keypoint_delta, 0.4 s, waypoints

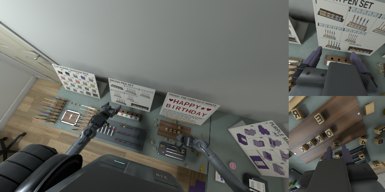R 316 945 -94, 1 100 0, 81 0 -58, 33. L -250 776 173, 18 74 65, 96 0 -26, 94. Base. Camera 1005, 0 95 31, 100 0 0

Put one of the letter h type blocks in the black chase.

R500510501499501500499501500 L500500500
